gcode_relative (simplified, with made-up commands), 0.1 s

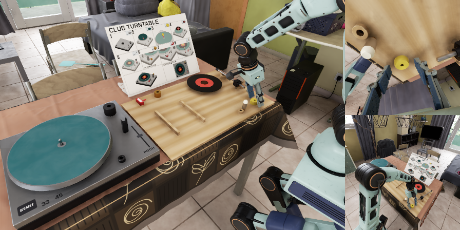R 372 -129 39, -21 -36 -91, 86 -50 1, 62. Base. Camera 92 715 583, 53 -57 -63, -72 -69 2

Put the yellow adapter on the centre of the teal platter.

G91 G1 X0.0 Y0.0 Z0.0 A0.0 B0.0 C0.0 S22.2
